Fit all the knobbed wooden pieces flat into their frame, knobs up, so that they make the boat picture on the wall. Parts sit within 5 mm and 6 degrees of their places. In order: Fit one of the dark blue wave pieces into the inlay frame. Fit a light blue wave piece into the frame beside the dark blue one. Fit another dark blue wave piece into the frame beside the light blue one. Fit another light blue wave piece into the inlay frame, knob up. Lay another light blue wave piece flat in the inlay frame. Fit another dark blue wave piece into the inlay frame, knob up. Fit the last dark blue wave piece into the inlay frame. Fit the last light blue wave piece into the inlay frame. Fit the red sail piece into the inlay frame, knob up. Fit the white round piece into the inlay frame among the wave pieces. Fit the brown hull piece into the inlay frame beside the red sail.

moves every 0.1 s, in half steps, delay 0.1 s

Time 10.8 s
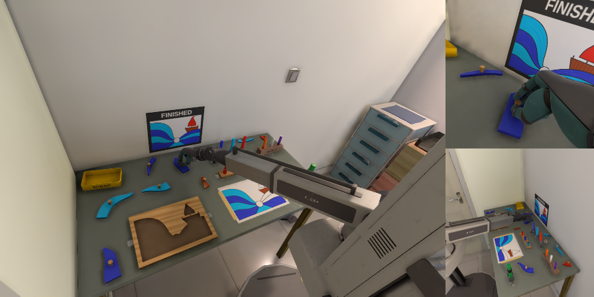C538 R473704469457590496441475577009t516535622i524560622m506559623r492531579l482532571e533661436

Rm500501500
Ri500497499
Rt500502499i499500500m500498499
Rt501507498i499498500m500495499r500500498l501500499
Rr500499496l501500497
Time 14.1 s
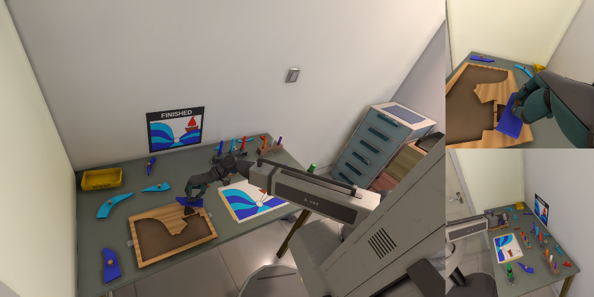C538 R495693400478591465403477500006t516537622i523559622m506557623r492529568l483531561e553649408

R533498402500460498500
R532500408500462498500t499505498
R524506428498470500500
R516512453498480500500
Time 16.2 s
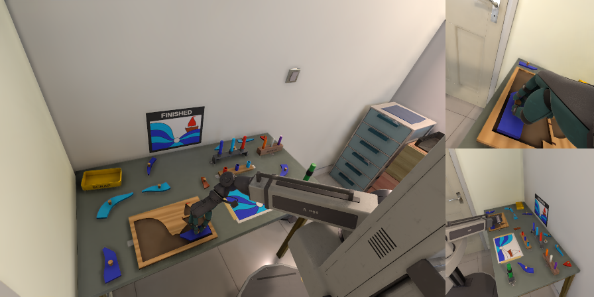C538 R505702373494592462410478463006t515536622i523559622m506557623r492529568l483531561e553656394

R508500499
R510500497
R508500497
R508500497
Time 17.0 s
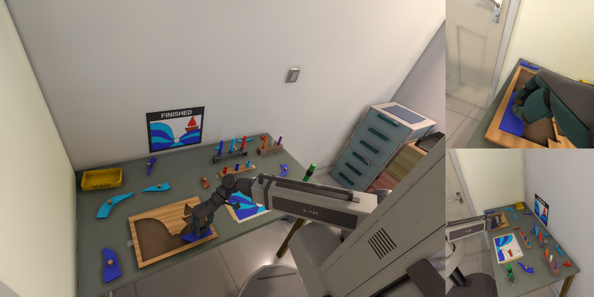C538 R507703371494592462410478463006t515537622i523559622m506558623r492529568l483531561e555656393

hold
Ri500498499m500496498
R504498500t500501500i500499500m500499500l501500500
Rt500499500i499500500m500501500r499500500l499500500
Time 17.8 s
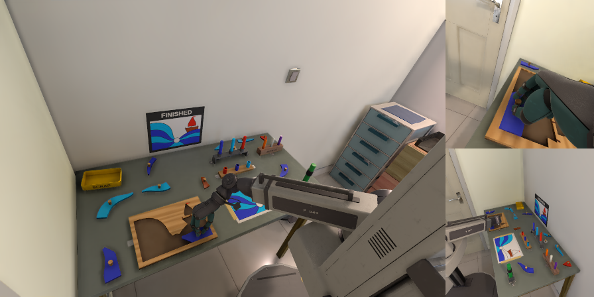C538 R507703371494592462410478463009t515536622i524561622m506560624r492529569l482531561e555656393

R502492502t500493500i500508500m500509499r499500502l500500502
R502488502t500490500i500512500m500512499r499501504l500501506
R502478502i499509501m500508500r499502505l500501505
R502470504i499504501m500503500r499502505l500501505
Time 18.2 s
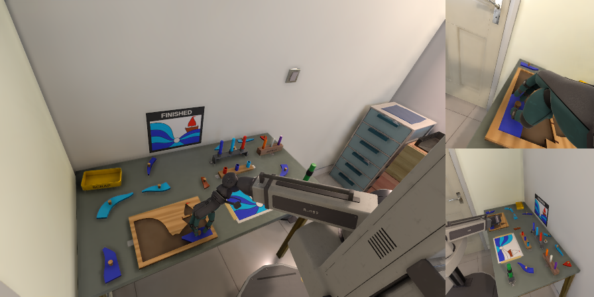C538 R507701371494592462410478463027t515528622i524571622m506570623r492530572l482531564e555654393

R499466510500504500500i500499500m500499500r500501503l500501504
R496462524500508500500i500497500r500500502
R498462550502516500500r500500502l500501502
R502464574504526500500l500501502
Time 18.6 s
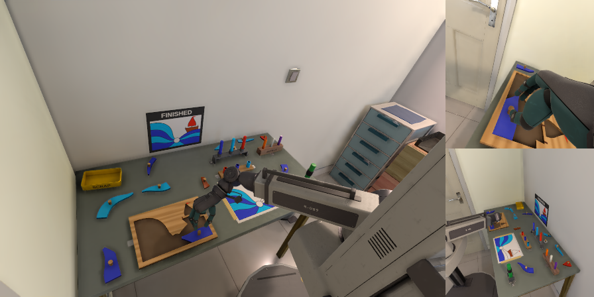C538 R507693374492592462408479466030t515525622i524571623m506570623r491531577l482532568e556649394

R508464593506534501500
R511462601506538501500
R515460606506540499500l500500501
R517460604508540499500
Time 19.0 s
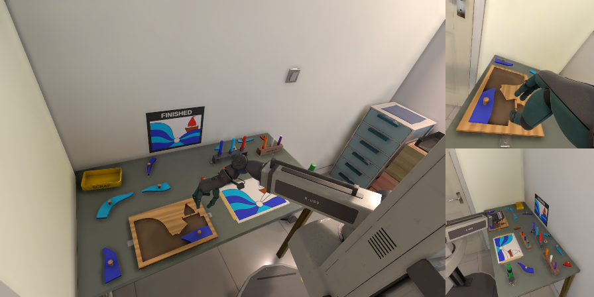C538 R508686394484594469403479489030t515525622i524570623m506570623r491531578l482532570e562642401

R521462604508540499500
R521464604506538497500l501500501
R523466604506540497500
R523466602506540497500
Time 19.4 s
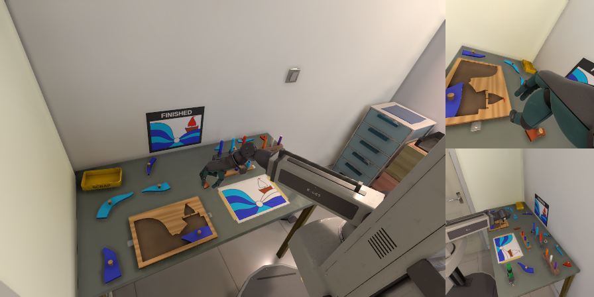C538 R511678416478595478403481516030t515525622i524570623m506570623r491531578l482532570e569634409

R525468601506540497500
R525472601506540495500
R527474601506540495500
R528476599505540494500
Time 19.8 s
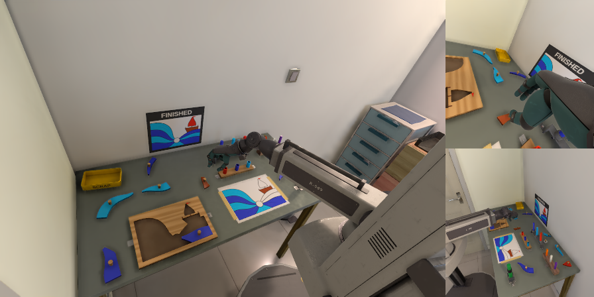C538 R516671437476596488411483542030t515525622i524570623m506570623r491531578l482532570e573628416

R528478597505540494500
R528480595505540492500
R530484595505540492500
R532486595505540494500
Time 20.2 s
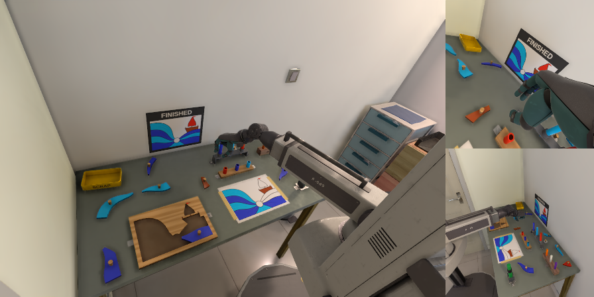C538 R522666457478598497426485565030t515525622i524570623m506570623r491531578l482532570e573623424

R532490593503540494500
R532494591503540492500
R532496589503540492500
R534498589503540492500
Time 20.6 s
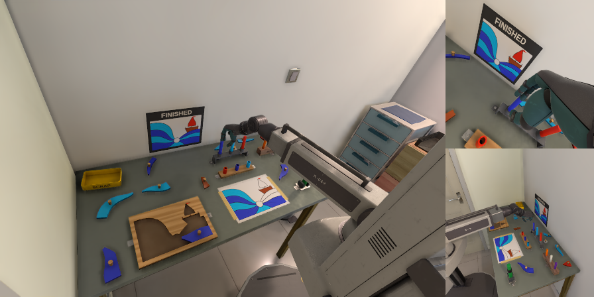C538 R529664477482598504447487584030t515525622i524570623m506570623r491531578l482532570e572620433

R534500589501540492500
R535500587501540492500
R537500586499540492500
R537502586499540494500
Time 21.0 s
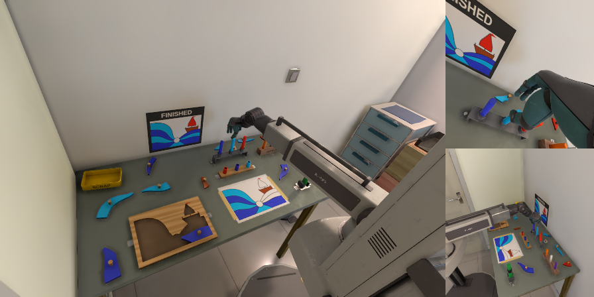C538 R536664495489599508472489595030t515525622i524570623m506570623r491531578l482532570e569619444

R537508584499540494500
R539516582499540492500
R541532580499540492500
R539548578497540494500
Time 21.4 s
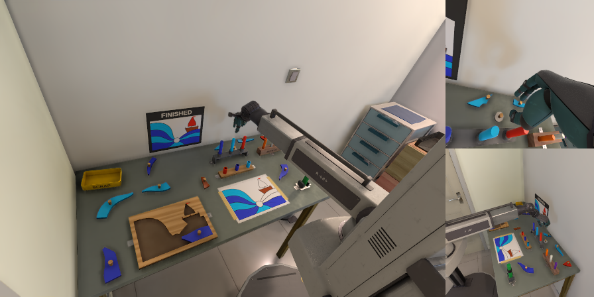C538 R544666512496600508500492600030t515525622i524570623m506570623r491531578l482532570e565619458

R539566578497540494500
R542578576497540494500
R544580572496538496500
R542580568496538496500
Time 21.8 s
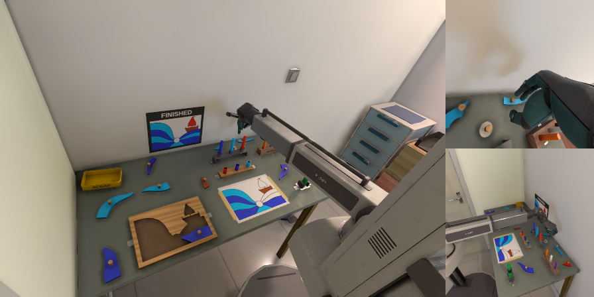C538 R553680528501600505528495596030t515525622i524570623m506570623r491531578l482532570e562629474

R539574556496532496500
R531562539496526496500
R522544520498516498500
R511526507
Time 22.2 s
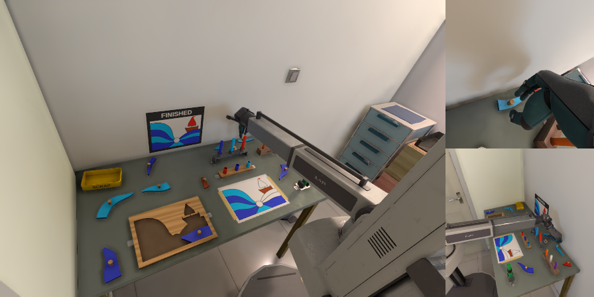C538 R560695538504600502548496588030t515525622i524570623m506570623r491531578l482532570e561642488

R506512501
R502502500500500500500
hold
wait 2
R505508506t500501500i500497500m500498500
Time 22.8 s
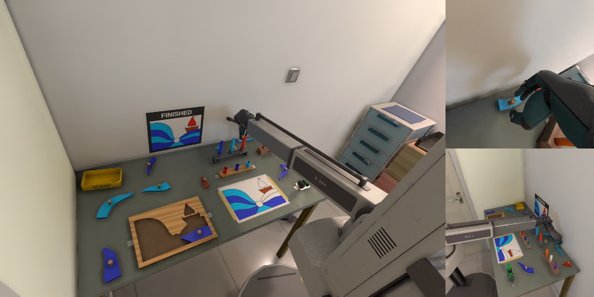C538 R561697538504600502549496587030t515525622i524570623m506570623r491531578l482532570e561645490

R509518513t500505500i500494500m500495500
R509526515i500494500
R507526513t500505500i500493499m500495500
R505524508t500504500i500493499m500495500
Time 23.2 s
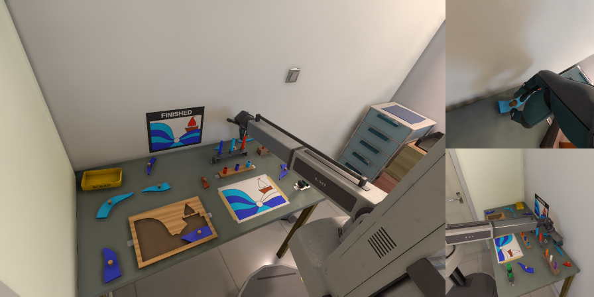C538 R562701541504600502549496587021t515529622i524565623m506565623r491531578l482532570e562648492

R502518504t500504500m500495500
Rt500504500m500495500
R502504500t500504500i500497499m500495500
Rt500504500i500496499m500495500
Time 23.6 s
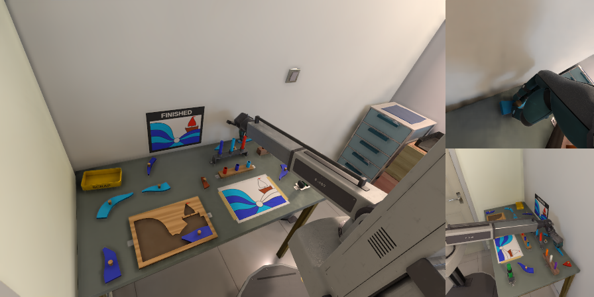C538 R562704541505600502549496587010t515534622i524559622m506559623r491531578l482532570e562651493

R502502500t500504500m500495500
Rt500499500i500504501m500499500
Rt501505498m500498499r500500499l501500499
Rt501507497i499503501m500497498r500499496l501499497
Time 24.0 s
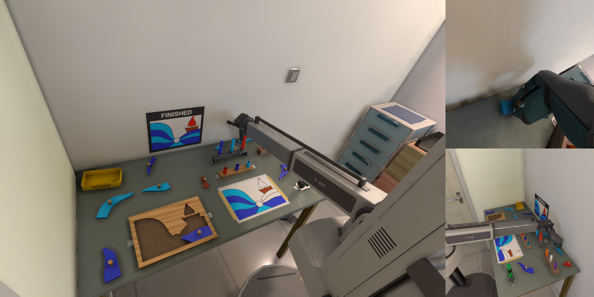C538 R562705541504600502549496587008t515535622i524558622m506557624r491531578l482532570e562652493

Rt500507498l501499496
Rt499504499i500499500m500496499r500499496
Rm500496499r500499496l501500497
R502498502r500499496
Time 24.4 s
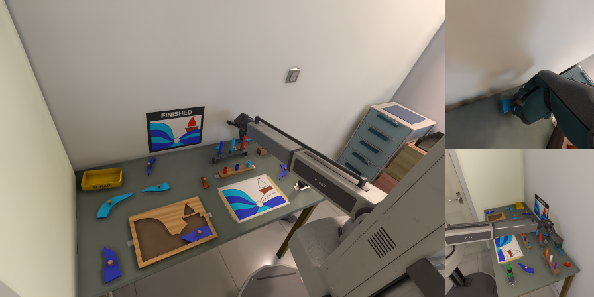C538 R562705541504600502549496587005t516538621i523560622m506556623r491530575l482531566e562652493

R502488502r500499496l501500498
R502476500
R502462500
R502456500
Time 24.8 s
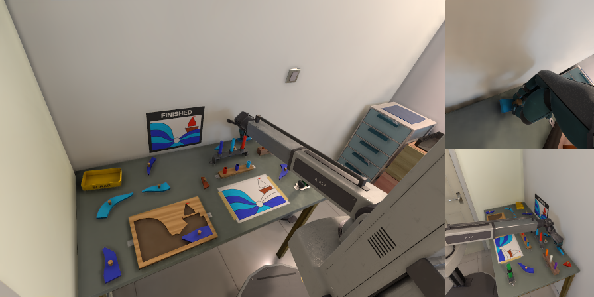C538 R562701541504600502549496587005t516537621i524560622m506556623r492529571l483531564e562650493

R502470500
hold
hold
hold
R502484500
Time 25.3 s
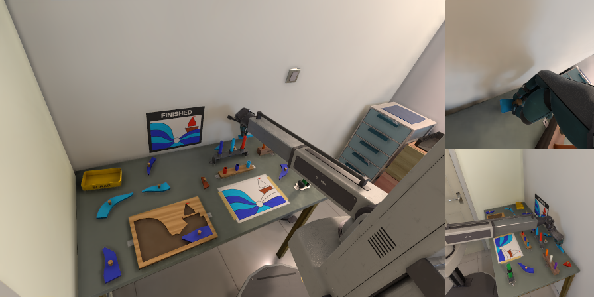C538 R562696541504600502549496587005t516537621i524560622m506556623r492529571l483531563e562644492

R500468496500498500500
R495444486500490500500
R490426471500482500500
R486414455500472502500
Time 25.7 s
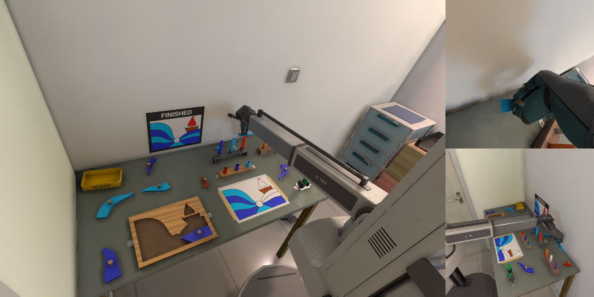C538 R562690540505600502546496589005t516537621i524560622m506556623r492529571l483531563e563639491

R483414444498466502500
R481414440498462500500
R479418438500462500500
R479438438500462502500
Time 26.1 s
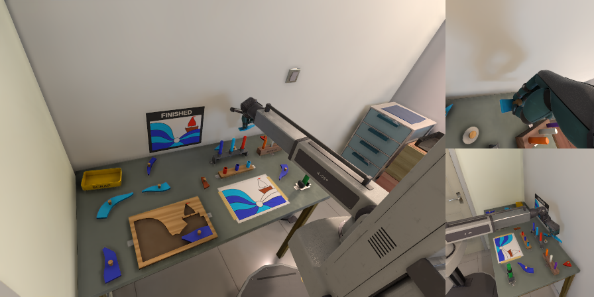C538 R558672529504600503525496597005t516537621i524560622m506556623r492529571l483531563e566623478

R479462440498462502500
R479482440498462500500m500495498r500500498
R479494440498462500500t499505499i499498500r500500497l501500499
R479498438498462502500t498504499i500499500
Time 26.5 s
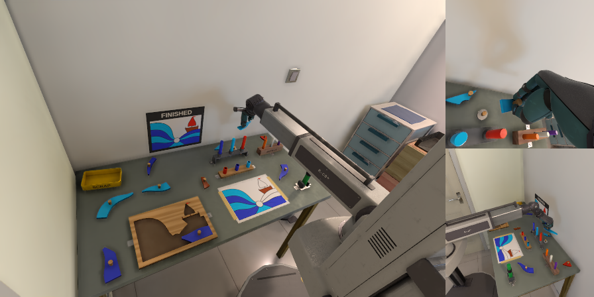C538 R553663516503600504497496600005t516537622i524560622m506555623r492529571l483531563e570615465

R481500438500462502500
R481500440500462502500t499505499i500499500r500500498
R479500440498462502500r500500498
R479500440498462500500t500505498l501500500
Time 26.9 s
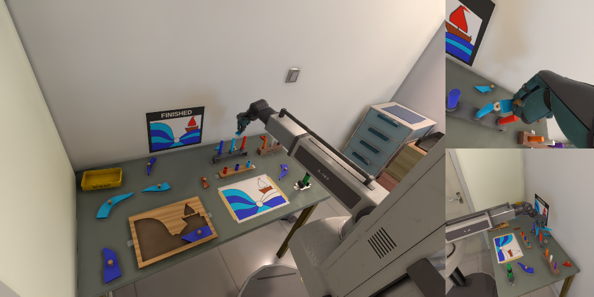C538 R548662502502600505469496595005t515537622i524559622m506555623r492529569l483531562e573615454

R479500438498460500500
R479500438498462502500
R481500440498462502500
R481500440498462502500
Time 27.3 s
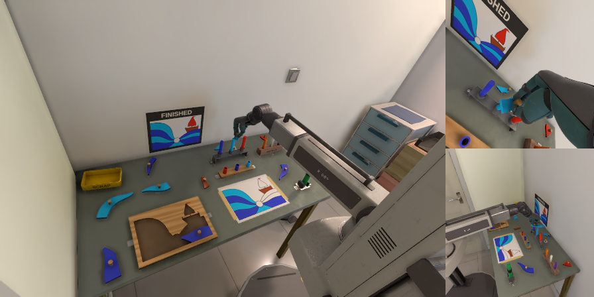C538 R543662489501600505444497583005t515537622i524559622m506555623r492529569l483530561e576615445

R479500440498462500500
R479502440498462500500
R479502440498460500500
R481504440498462502500
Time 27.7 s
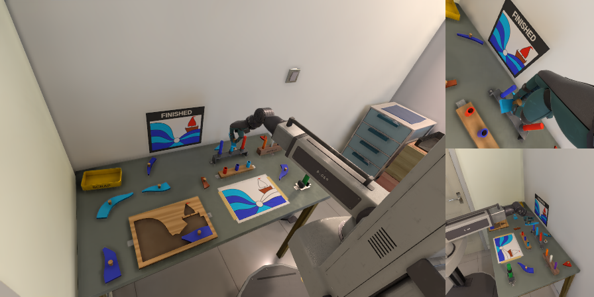C538 R539662476500600505423497564005t515537622i524559622m506555623r492529569l483530561e577615438

R481504440498462502500
R479506438498462500500
R479508438498462500500
R479510440496462500500
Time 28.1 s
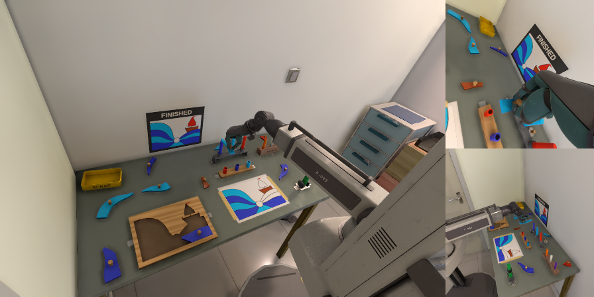C538 R534663462499600505408497540005t515537622i524559622m506555623r492529569l483530561e577616432

R479512442496462500500
R479514440498460500500
R479514440498462500500
R479516440498462500500
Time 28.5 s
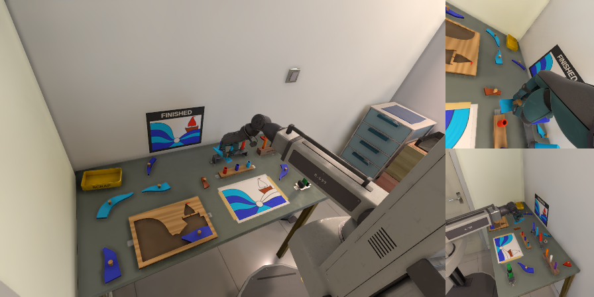C538 R529666449498600504401498513005t515537622i524559622m506555623r492529569l483530561e574617428

R479518440498462500500
R481518440498462500500
R479518440498462500500
R479520440498462500500
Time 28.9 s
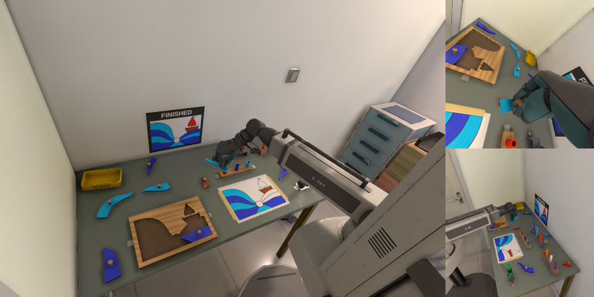C538 R524669436498600503401498485005t515537622i524559622m506555623r492529569l483530561e570620424

R479522440498462502500
R479524440498462502500m499495497r500500498
R479524440498462500500
R479524442498462500500
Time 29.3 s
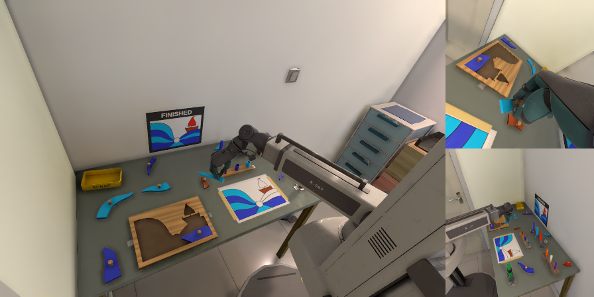C538 R520674422497600502409498458004t515537622i524559622m506555623r492529569l483530561e564624419

R479526442498462500500
R479526440498462500500
R481526440498462500500
R481528442500462500500
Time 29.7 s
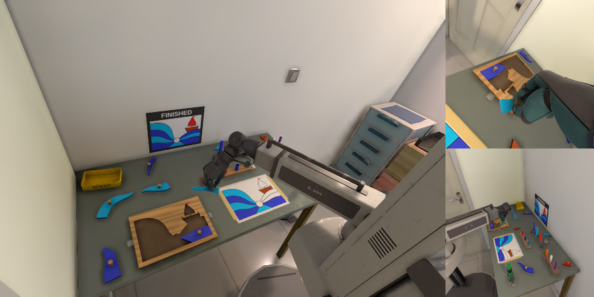C538 R515680409497600501424498435004t515538622i524559622m506554622r492529569l483530561e555629414

R479528442500462500500t499505499m500497499
R479528440498462500500
R479528440498462500500
R479528442498464500500
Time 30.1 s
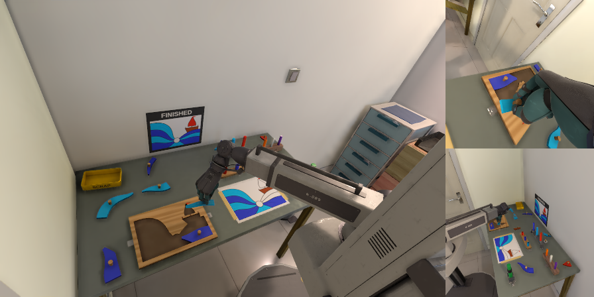C538 R510686396497600500446499416004t515538622i524559622m506554622r492529569l483530561e545634408

R481526446498466500500
R485526461498474500500
R492528475500482502500
R497532490500492502500t499504499m500497499
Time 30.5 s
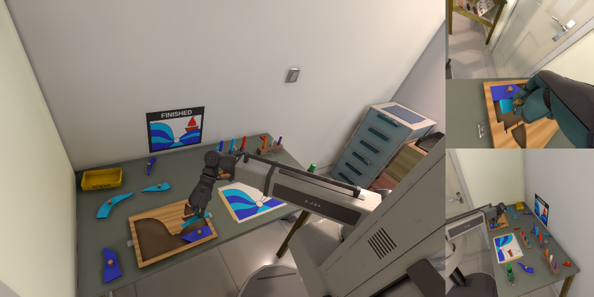C538 R506692384498600499467499405004t515538622i524559622m506554622r492529569l483530561e535639401

R500536496t499503499r499500500
R502530502l500501502
R502518502
R502508502m500498499r500501500
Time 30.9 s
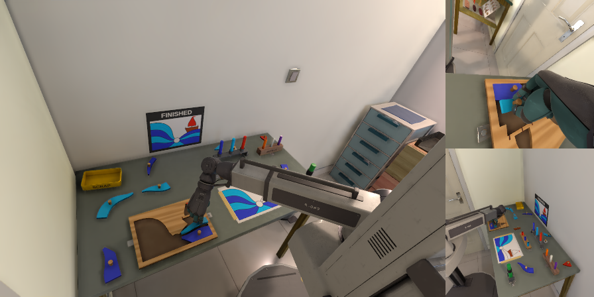C538 R505699383497600499471499404004t515538622i524559622m506554623r492529569l483531562e534645400

hold
hold
R502500502502502502500
R502502502504504504500
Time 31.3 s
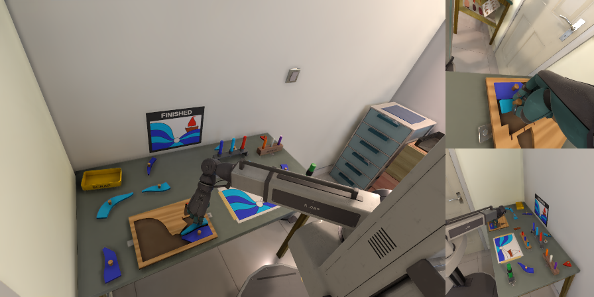C538 R505700383497600499471499404004t515537622i524559622m506554623r492530570l482531563e534646400

R502502500505506506500
R502502500505506506500
R502506500
R500510502
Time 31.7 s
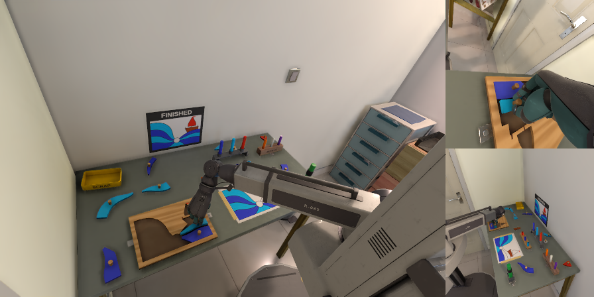C538 R505701383493600503467501406004t515537622i524559622m506554623r492530570l482531563e537646398

R500510502500500502500
R502508502
R506504501
R510500499
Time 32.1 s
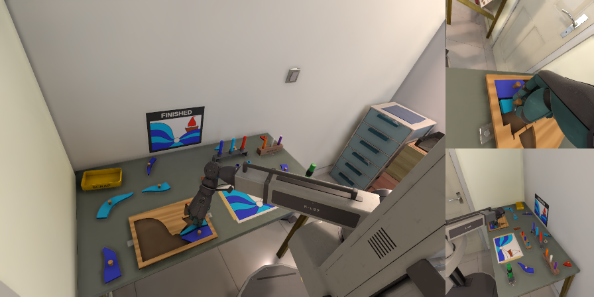C538 R505703383492600503467501406004t515537622i524559622m506554623r492530570l482531563e537647398

R512500497
R512500497
R508500499t500505498m500497499l501500501
R506500503
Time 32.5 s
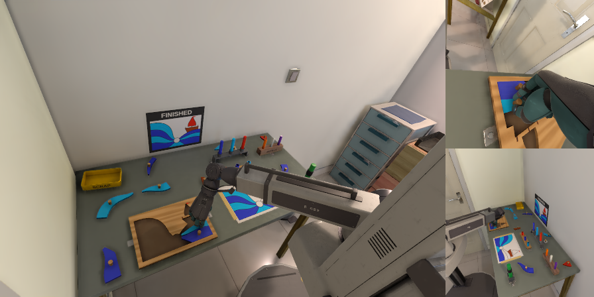C538 R507703382492600503467501406004t514538622i524559622m506554623r492530570l482531563e539648397

Ri500498500m500496499
Rt501505498l501500500
Rt501504499m500497499
Rt500501500i500499500m500499500l501500500
R504498500t500499500i500501500m500501500r499500500l500500501
Rr499500500
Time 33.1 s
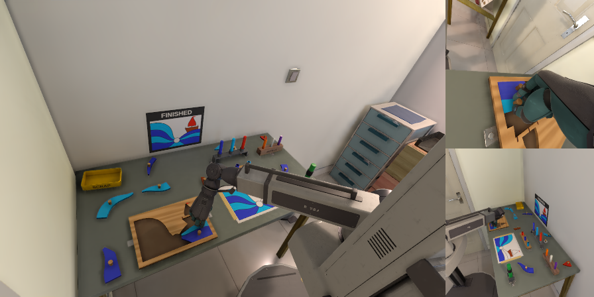C538 R507703382492600503467501406004t514538622i524559622m506554623r492530570l483531563e540648397

R504498502t500499500i500502501m500502500r501500500
R504498502t500499500m500502500r501500500
R504496502t500497500i500503501m500504500
R504492500t500493500i500507501m500510500r499500502l500500502
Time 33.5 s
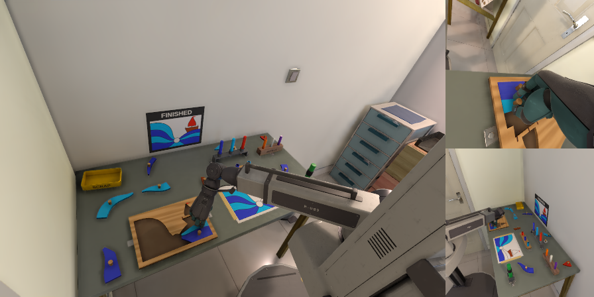C538 R507703382492600503467501406007t514537622i524561623m505556623r493530571l482531563e540647397

R502488502t501491500i500513500m501514499r499501503
R502480502t501491500i500510500m501514499r499500504l500501502
R500472502i500504500m501506500r499500504l500501502
R497464506498502500500i500498499m500501500r500501503l500501502
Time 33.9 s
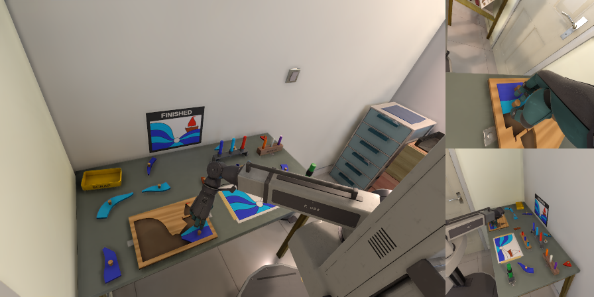C538 R508701382492600503467501406028t515528622i524572624m506570622r492531574l482531565e540645397

R493464511498506498500r500501503l500501505
R482478525496516498500
R469492535494526497500m500499500
R460500545492532497500
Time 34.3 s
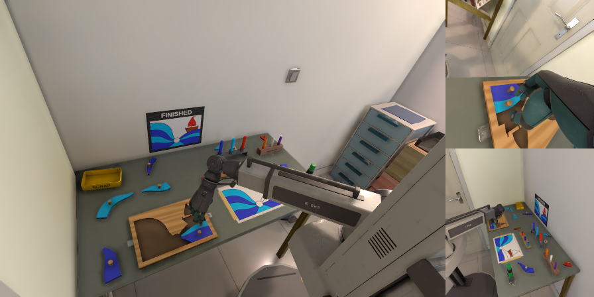C538 R506694384494600502462500408030t515525622i524570623m506571623r492531578l482532569e539640399

R458500548492536497500
R457500550492538499500
R457498550490538499500
R457500550490536499500
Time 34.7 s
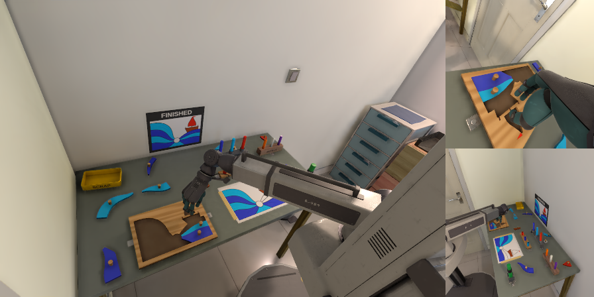C538 R497694393496600498440496420030t515525622i524570623m506570623r491531578l482532570e535641407

R457500550492536499500
R456500548492538501500
R457500550492538501500
R457500550492538501500
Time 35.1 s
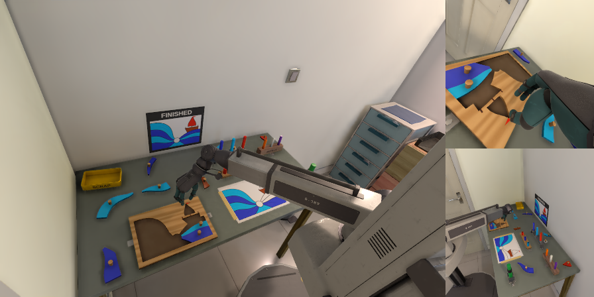C538 R487694403495600492421491440030t515525622i524570623m506570623r491531578l482532570e531643414

R457498550492538501500
R457498550492538503500
R457500550492538503500
R458500548492536503500
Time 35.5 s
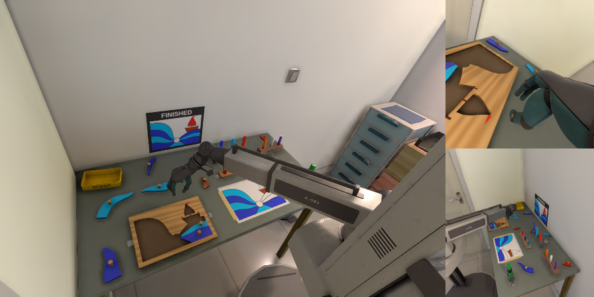C538 R478694414492599487407488464030t515525622i524570623m506570623r491531578l482532570e528644420

R458500548492536505500
R459500551494538505500
R459500551494538505500
R458498548494538505500
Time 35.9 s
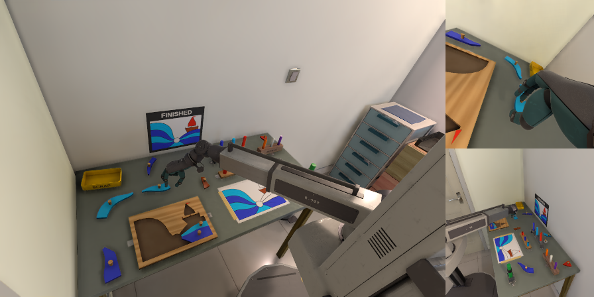C538 R468694424486598483402484491030t515525622i524570623m506570623r491531578l482532570e524646425

R458498548494538505500
R460500549494538505500
R460500549493538507500
R458500547493536507500
